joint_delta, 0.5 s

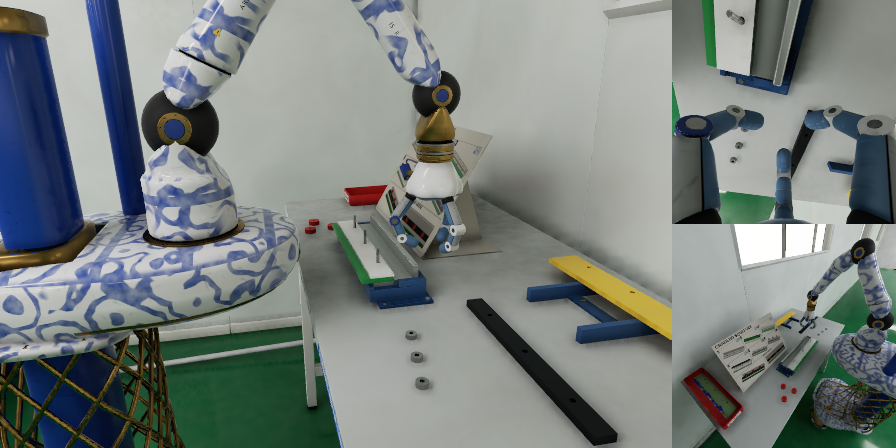R joints 3 28 -3 119 1 33 11, 455 -37 113, 0 -1 -100, 96 -29 0, 50, tips 0 -33 134, 29 16 134, -29 16 134. Torso joints 576. Base. Camera 165 -772 406, 16 94 -30, 98 -18 -4

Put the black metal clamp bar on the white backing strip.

R661594525323484581276499i500501500m500500500 B500500500
